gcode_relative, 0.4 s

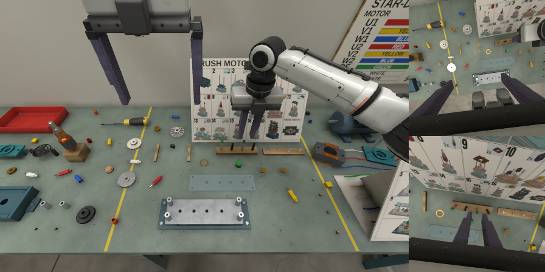R 540 -138 105, 0 0 -100, 0 -100 0, 26. L 433 84 329, 0 0 -100, 0 -100 0, 128. Base. Head 0 48. Camera 149 0 530, 67 0 -74, 0 -100 0

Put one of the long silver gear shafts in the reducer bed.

T1 G91 G1 X1.1 Y-0.4 Z-20.4
